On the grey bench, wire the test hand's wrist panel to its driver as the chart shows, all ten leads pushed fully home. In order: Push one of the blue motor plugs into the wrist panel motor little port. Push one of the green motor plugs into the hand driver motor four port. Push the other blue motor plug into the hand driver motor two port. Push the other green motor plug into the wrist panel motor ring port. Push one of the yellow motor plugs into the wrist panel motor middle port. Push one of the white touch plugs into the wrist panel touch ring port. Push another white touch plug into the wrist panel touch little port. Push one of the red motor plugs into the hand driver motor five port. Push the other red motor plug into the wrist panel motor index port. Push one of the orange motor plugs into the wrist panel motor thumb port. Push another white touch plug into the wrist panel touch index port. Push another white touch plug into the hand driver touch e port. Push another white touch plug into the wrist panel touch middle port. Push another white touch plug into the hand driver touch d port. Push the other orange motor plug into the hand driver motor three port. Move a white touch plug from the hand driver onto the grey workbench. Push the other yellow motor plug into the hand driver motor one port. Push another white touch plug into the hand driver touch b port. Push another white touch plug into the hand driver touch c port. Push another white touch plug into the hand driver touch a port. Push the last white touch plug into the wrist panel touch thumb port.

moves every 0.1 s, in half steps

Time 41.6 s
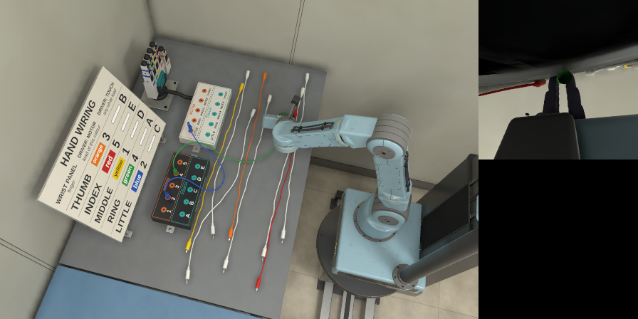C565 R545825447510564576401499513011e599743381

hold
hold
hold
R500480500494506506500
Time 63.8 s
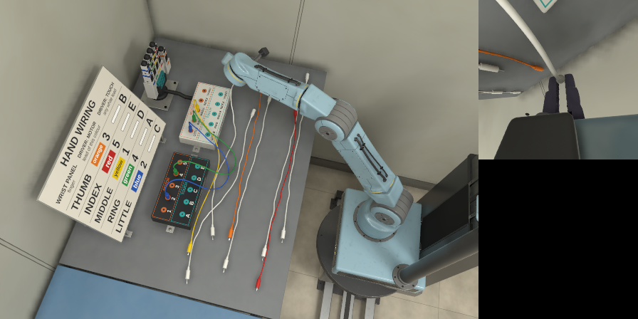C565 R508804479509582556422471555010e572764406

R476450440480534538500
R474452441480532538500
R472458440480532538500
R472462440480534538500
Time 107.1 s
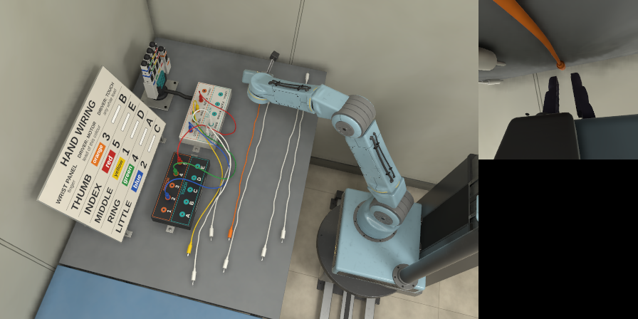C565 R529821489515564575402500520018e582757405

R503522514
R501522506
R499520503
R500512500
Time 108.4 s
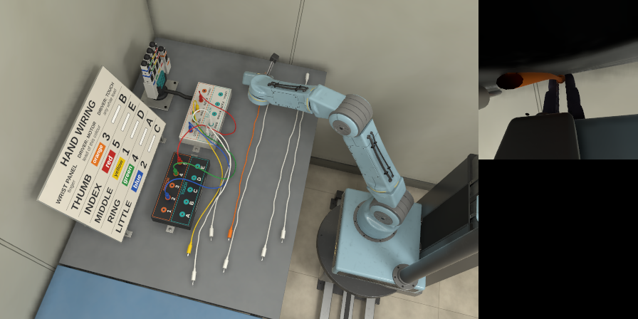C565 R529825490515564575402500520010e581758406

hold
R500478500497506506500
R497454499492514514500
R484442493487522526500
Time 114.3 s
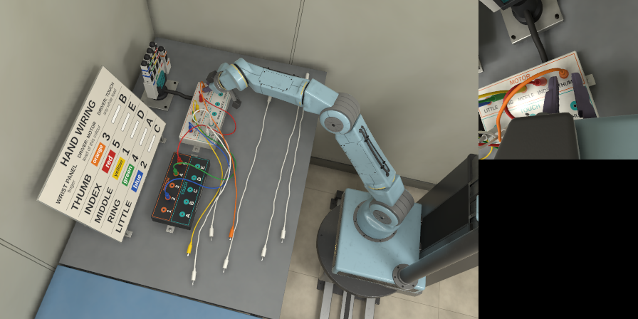C565 R474810465441577527540499591019e576765413

R544462480508486482500
R557474482512478473500
R569486492517470468500
R578496505519468464500
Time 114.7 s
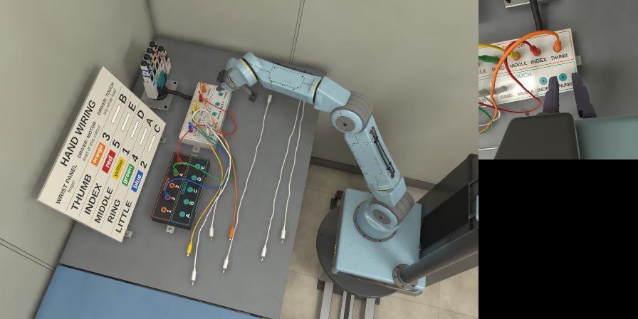C565 R488805462453585525521483596019e582759410

R583500514520468462500
R586502519520468462500
R588502522520468462500
R590502521520468462500
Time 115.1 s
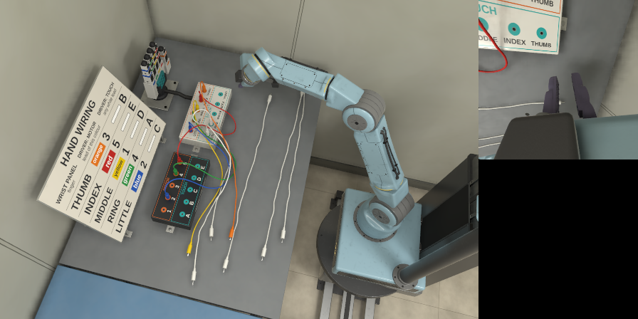C565 R506805466472591529490467594019e589754408

R585502522518468463500
R588500522518468463500
R588502522520468462500
R582502521521468463500
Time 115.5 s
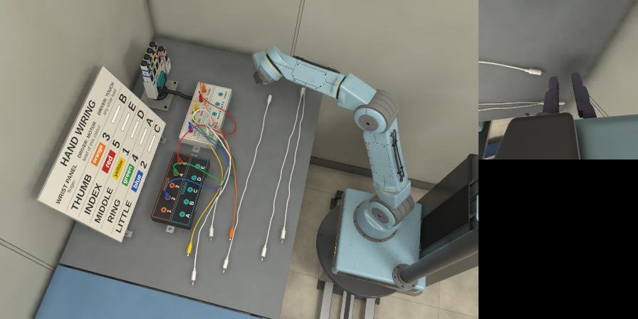C565 R523805470488592536462462584019e596750405

R582502521520468462500
R585502522520468462500
R582504521520468462500
R580502520519468464500
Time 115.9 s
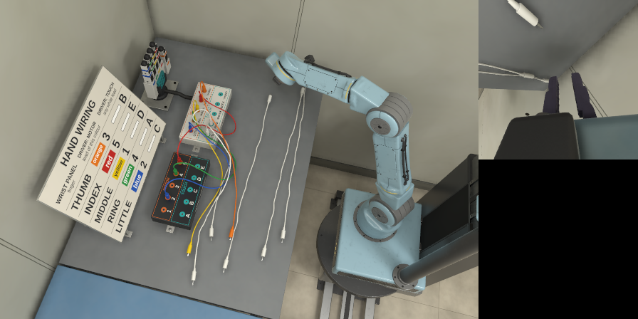C565 R544805475504586550429467563019e603746399

R578502521519468464500
R581500522521470463500
R580502520521470463500
R572510519519468464500
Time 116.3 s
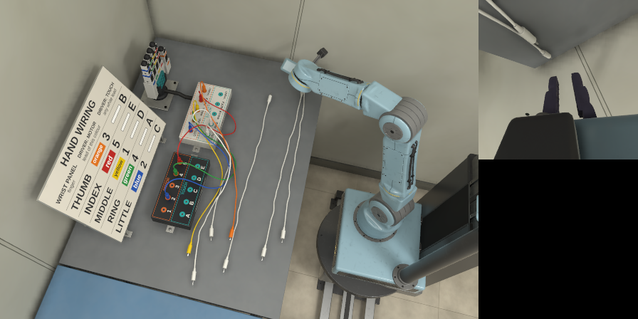C565 R561806479513575565410482539019e610742393

R560522517519470464500
R539532513517474468500
R516540505512480477500
R503536501508488486500
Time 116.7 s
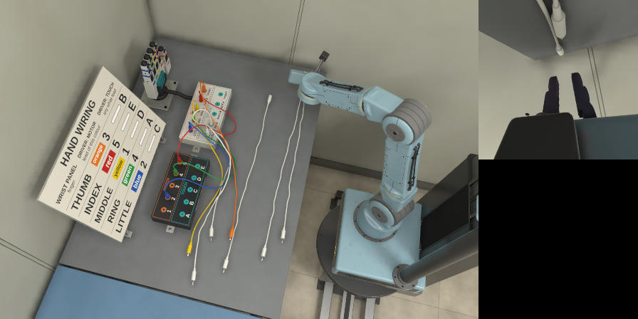C565 R568812481515566574402497522019e612741391

hold
R500504500
R500500500500500500500
hold
hold
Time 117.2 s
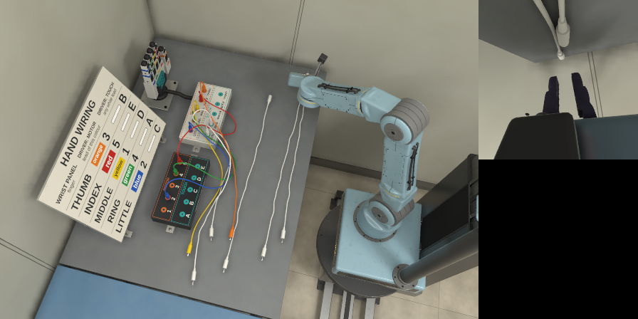C565 R568815481515564575402500520019e611741392

R503510514
R504522528
R505530534e491510533
R505528529
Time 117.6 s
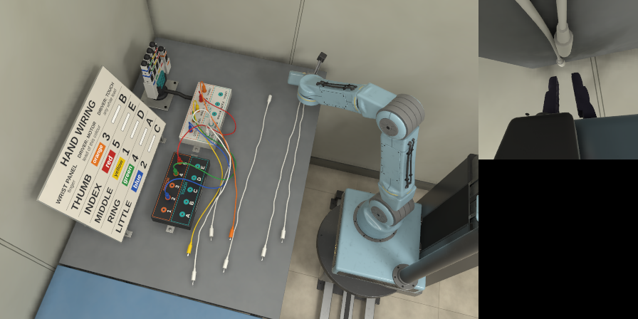C565 R569819487515564575402500520019e609743396

R504526523
R501524513
R501522506
R501518502
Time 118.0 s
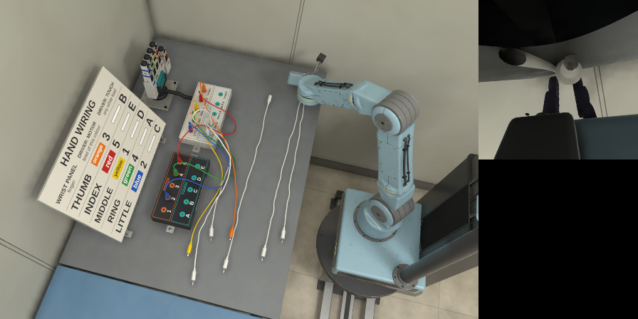C565 R569825490515564575402500520019e607745401

R500510500
hold
hold
R500502500500500500481
hold
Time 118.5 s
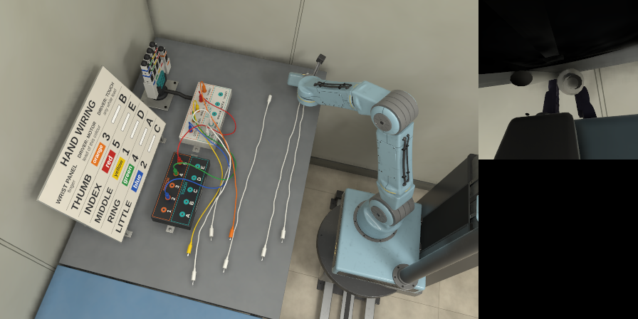C565 R569825489515564575402500520019e607745401

hold
hold
hold
hold
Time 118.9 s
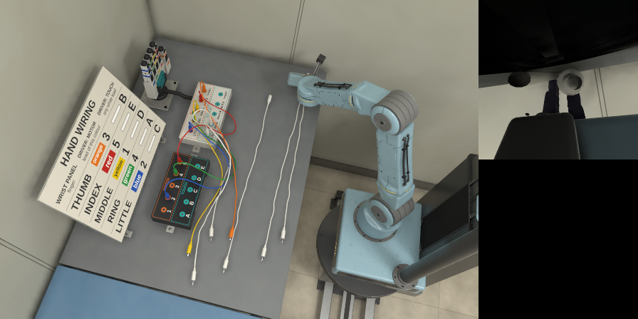C565 R569825489515564575402500520010e607745401

hold
hold
R499476498495506507500
R495450496491514516500
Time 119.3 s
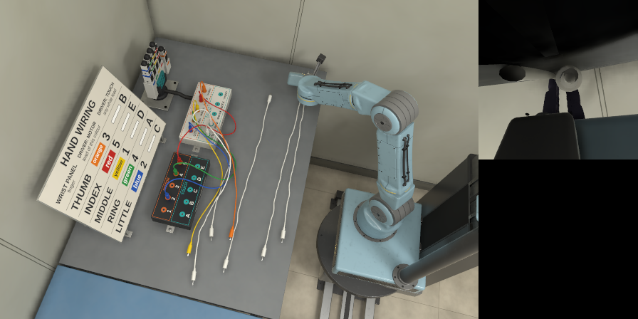C565 R569824489515565574402498521010e607745400

R474434487487522526500
R448436476482528533500
R431440467481532536500
R423448465480534538500
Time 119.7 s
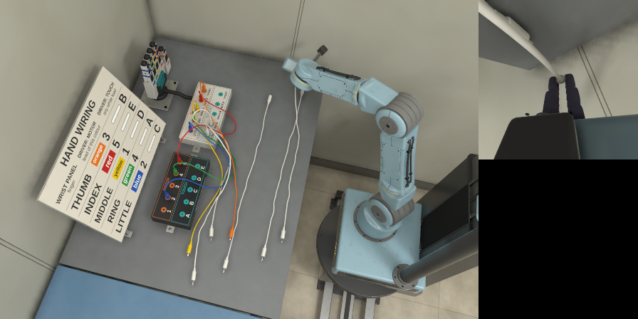C565 R562811486513575565410482539010e609743398

R418452463480534538500
R420450462480534538500
R420452462480532538500
R419452465480534538500
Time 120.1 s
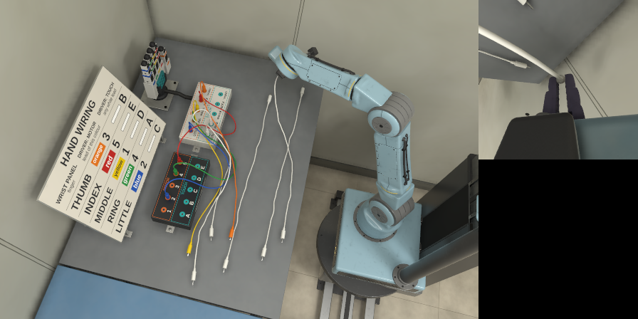C565 R542799477503587549434465566010e604745400

R419458465480534538500
R417464466480532538500
R417474466480532538500
R416484464480534538500
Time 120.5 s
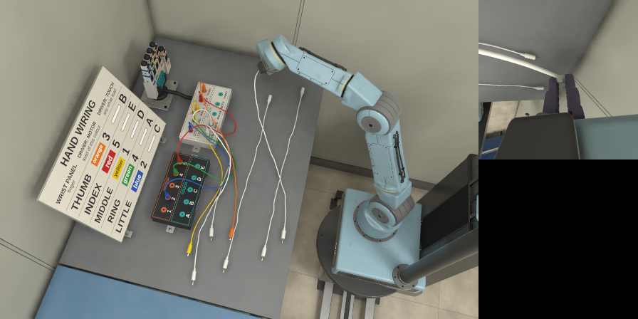C565 R526791470490592538460461583010e597749403

R418492463480534538500
R416496464481534540500
R415498467481532540500e478514510
R417498466480532538500e479514507
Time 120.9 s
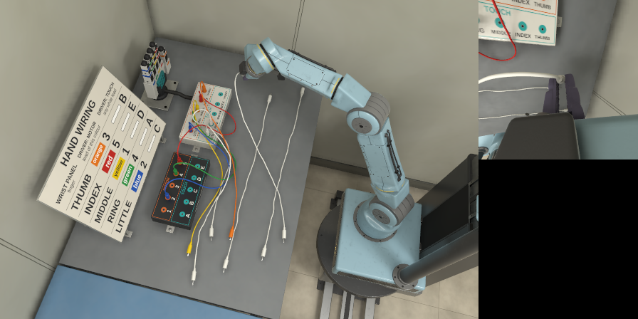C565 R505790462469591529498469595010e591752405

R418500468482534537500e475512500
R416502464480534538500
R429520471482532537500
R442540477482530537500
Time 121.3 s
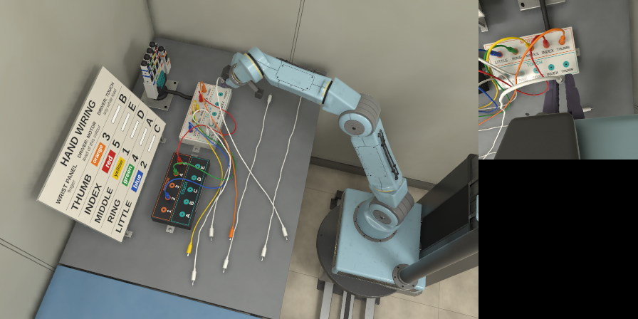C565 R488791455452583527529486595010e586754404

R467562486486524528500
R489574497490518519500
R500564500495510512500
R501546502498504505500
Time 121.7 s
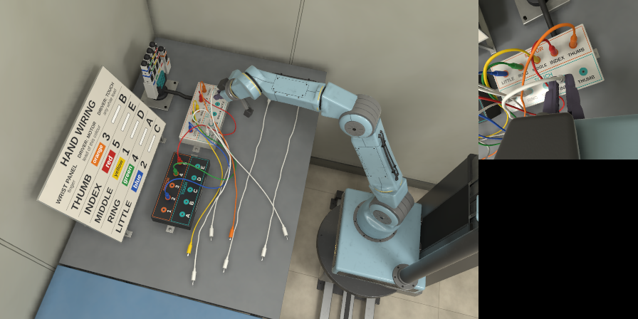C565 R483805453442577528543500590010e586754403

R503524501
hold
R500500500
hold
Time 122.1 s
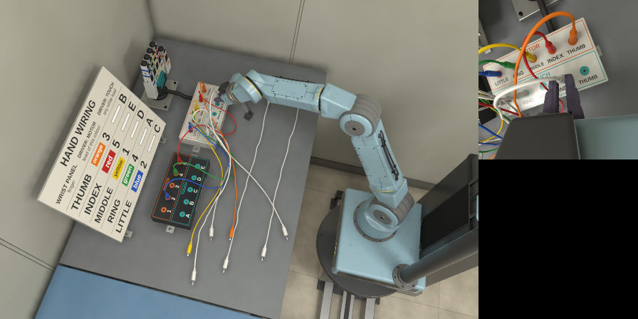C565 R484808453442576528544500590010e586754404

hold
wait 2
R500504500
R502508499
R502510499
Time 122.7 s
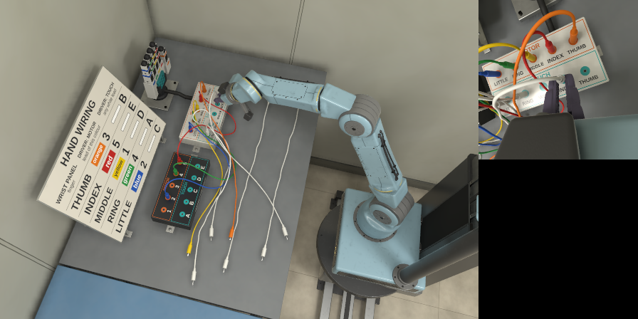C565 R484809453442577528544500590010e586754404

R500510500
R500510500
R500508500
R500506500
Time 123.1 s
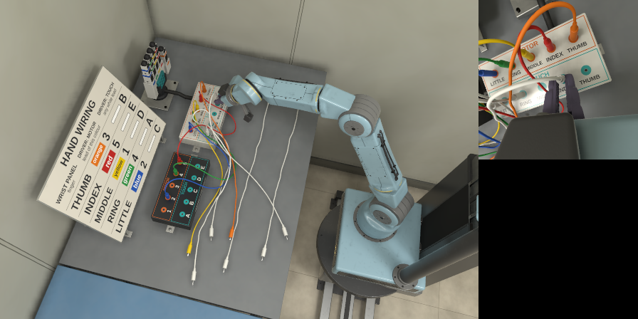C565 R484811453442577528544500590010e586754404

R500508500
hold
hold
hold
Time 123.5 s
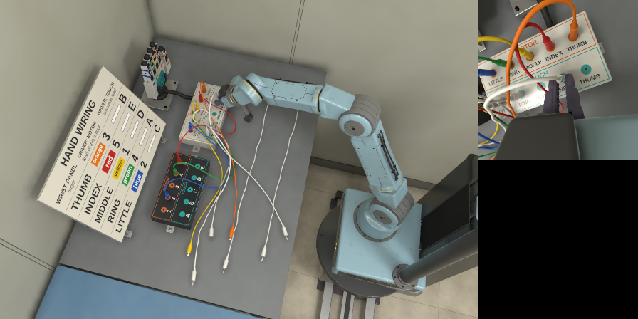C565 R484812453442576528544500590010e586754404

R498512501
R498520501
R498528501
R498528501
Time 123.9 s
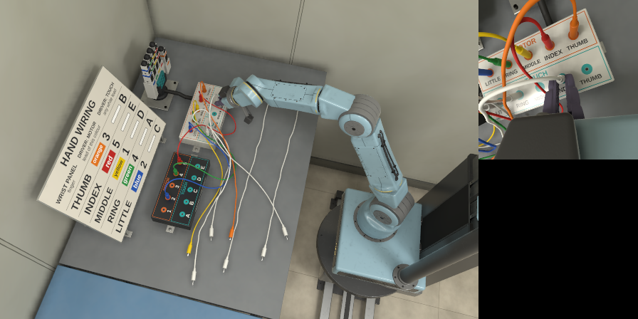C565 R484813453441576529544499590010e586754404

R496528502
hold
hold
R499508503
R501498502
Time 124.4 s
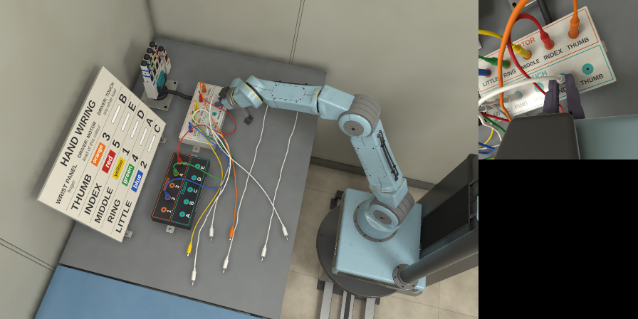C565 R484814453441576529543499590010e585755404

hold
R501496502499502498500
hold
hold
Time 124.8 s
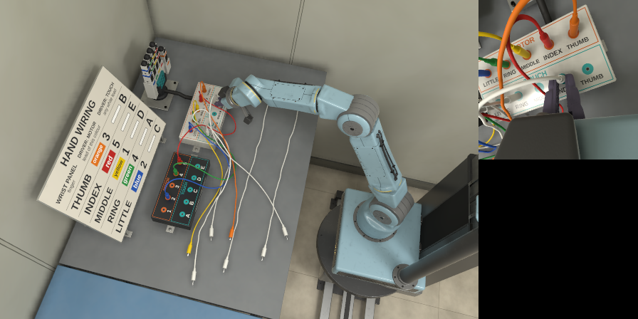C565 R484814453443577528544500590010e585755404

R502496499500500500510
R502496499500500500509
R501498502
R501502502
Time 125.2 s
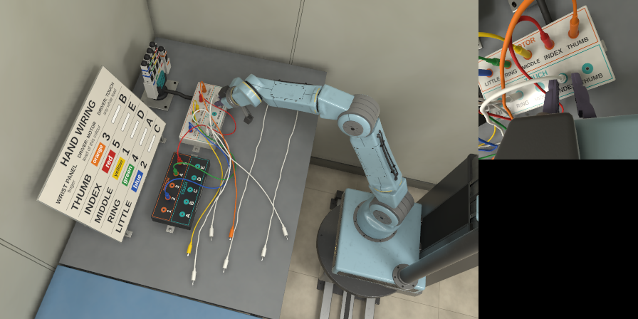C565 R484814453443577528544500590019e585755404

hold
R501500497
R502496495
R510478490
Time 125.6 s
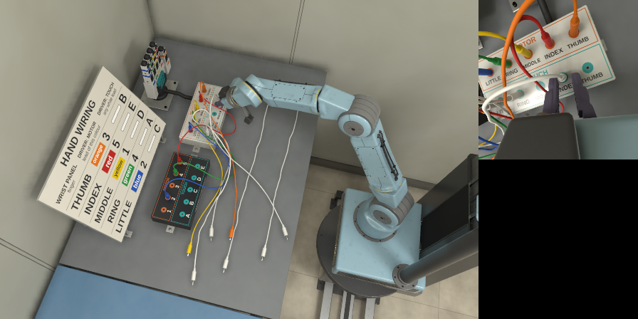C565 R484813452443577528544500590019e585754404

R522460486
R534440483495504496500
R539432479487506489500
R545428461479510482500
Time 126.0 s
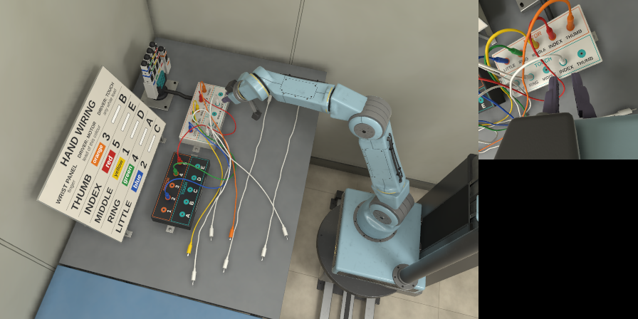C565 R492800448448581525547503588019e591750399

R548438442473514476500
R545462420469516474500
R544486405469516474500
R542498399469516474500
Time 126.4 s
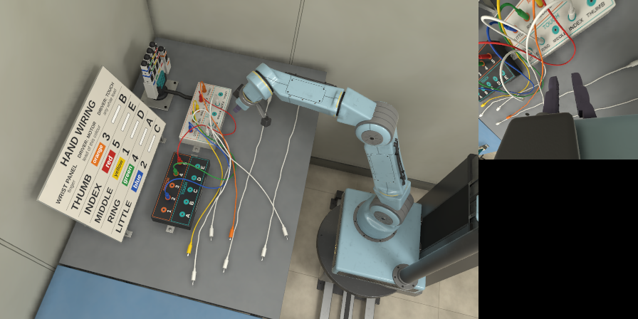C565 R502793430466593511559512580019e594747393

R540500395469516474500
R540502398469516474500
R540502395469516474500
R540506395468516474500
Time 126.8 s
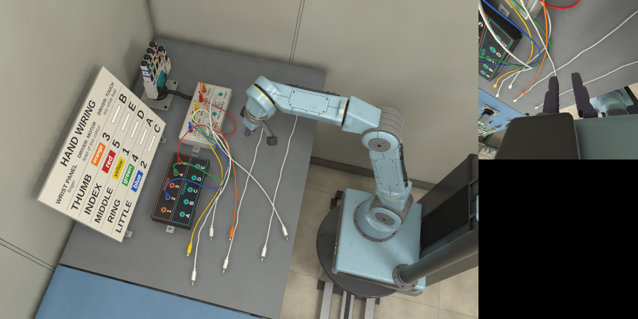C565 R510793408484598493571517569019e596745387

R540508398468514474500
R541514397468514472500
R540518398468516472500
R539522401468516474500
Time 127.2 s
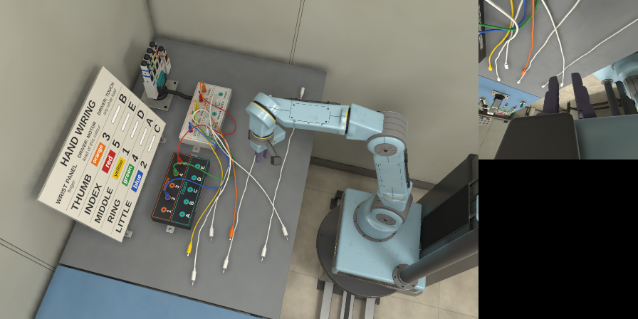C565 R519796386500596471582517555019e598743383

R540526403468516474500
R540528403469514474500
R541528400468514472500
R541528400467516473500
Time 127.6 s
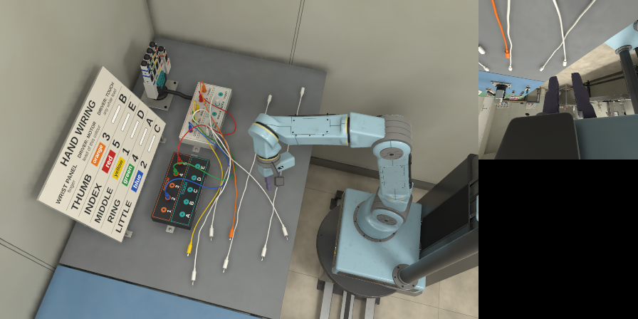C565 R527801365513585449590512542019e600742380

R540530403467516473500
R531536416469516474500
R523544439473514476500
R514550467479512482500
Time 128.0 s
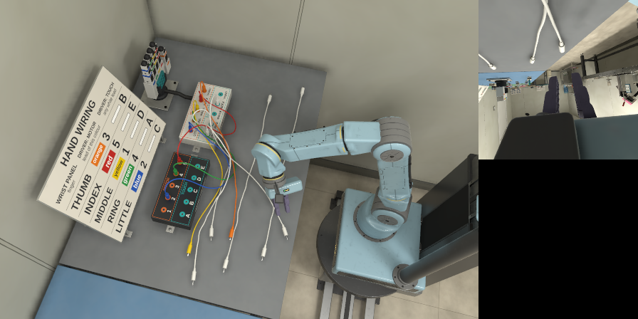C565 R533808350519571432595504531019e599742379

R505546488483508486500e473512522
R499528498490504494500
hold
R502500499500500500500
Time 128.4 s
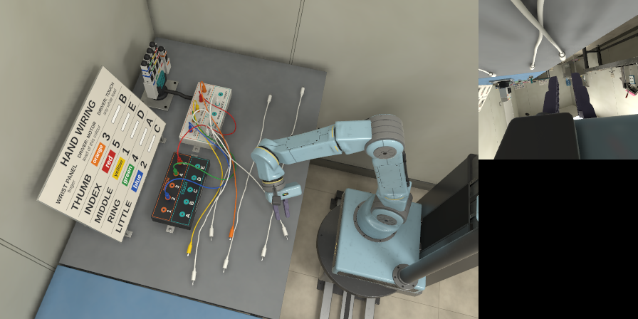C565 R534815349520564426596500526019e596744381

hold
hold
hold
R504512486
R511524474500502500500
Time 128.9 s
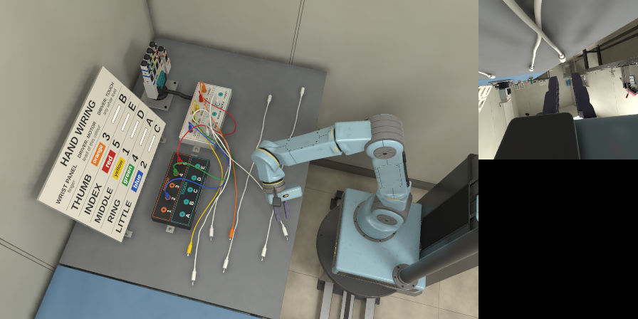C565 R534817347520564426596500526019e596744381

R514528467
R513528470500502500500
R508526477
R504524486
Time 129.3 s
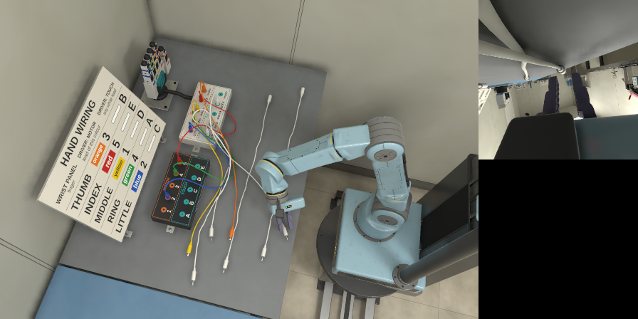C565 R537822341519564426597500525019e595744379

R502522495
R501520497
R500514500
hold
R500506500500500500481
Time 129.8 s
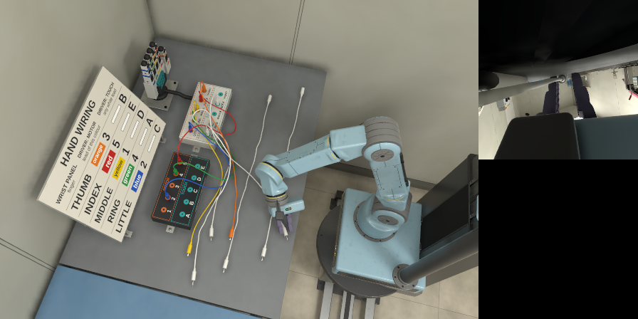C565 R537825341519564426597500525019e593744380

hold
hold
hold
hold
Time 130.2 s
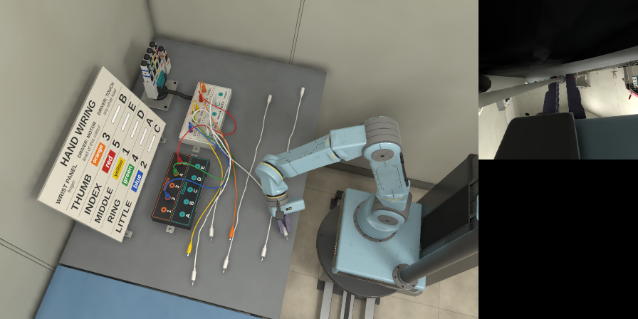C565 R537825341520564425597500525011e593744380

hold
hold
hold
R497482499507496508500
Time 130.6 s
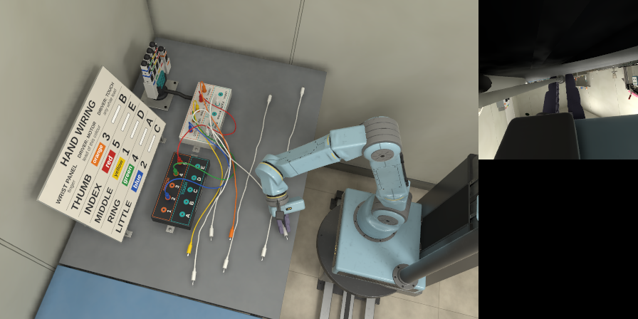C565 R537825341520564425597500525010e593744380

R494456501512492514500
R478432514517484523500
R454426532524476530500
R438430546528474535500
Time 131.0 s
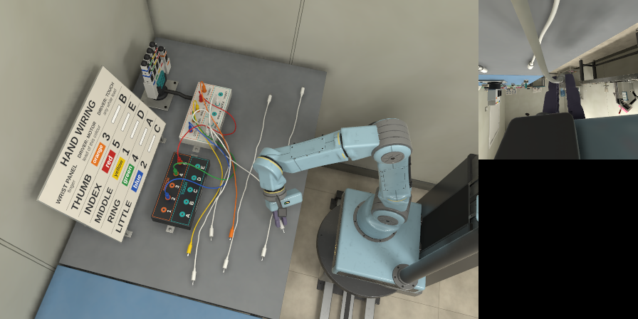C565 R531812345516576437592511537010e599742377

R432440551528474535500
R427442554527474536500
R427444554527474536500
R427446554528474535500
